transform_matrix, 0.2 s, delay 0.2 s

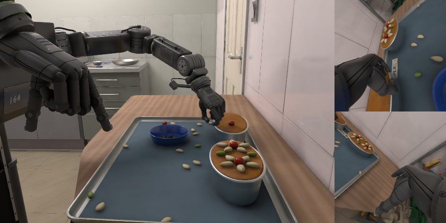R 418 -309 1165, 0 0 -100, 99 13 0, 61, tips 12 -11 103, 13 89 104, 5 36 62, -8 33 55, -18 33 50. L 584 188 1001, 12 9 -99, -62 78 0, 11, tips 14 -23 90, 14 -56 91, 5 -37 62, -8 -33 55, -17 -33 50. Base. Camera 607 -600 1273, -19 94 -28, 98 19 -2
right matrix: -0.127 0.992 0.002 0.418 0.992 0.127 0.002 -0.309 0.002 0.002 -1.000 1.165; gripper: 0.061; thumb: 0.012 -0.011 0.103; index: 0.013 0.089 0.104; middle: 0.005 0.036 0.062; ring: -0.008 0.033 0.055; little: -0.018 0.033 0.050
left matrix: -0.776 -0.620 0.117 0.584 -0.614 0.784 0.089 0.188 -0.147 -0.003 -0.989 1.001; gripper: 0.011; thumb: 0.014 -0.023 0.090; index: 0.014 -0.056 0.091; middle: 0.005 -0.037 0.062; ring: -0.008 -0.033 0.055; little: -0.017 -0.033 0.050
base: 0.000 0.000 0.000

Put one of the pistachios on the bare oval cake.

right matrix: -0.126 0.992 0.002 0.419 0.992 0.126 0.002 -0.309 0.001 0.002 -1.000 1.166; thumb: 0.012 -0.010 0.104; little: -0.018 0.033 0.049
left matrix: -0.935 -0.262 0.239 0.550 -0.253 0.965 0.068 0.171 -0.249 0.003 -0.969 0.961; thumb: 0.014 -0.023 0.091; index: 0.015 -0.056 0.092; middle: 0.005 -0.037 0.063
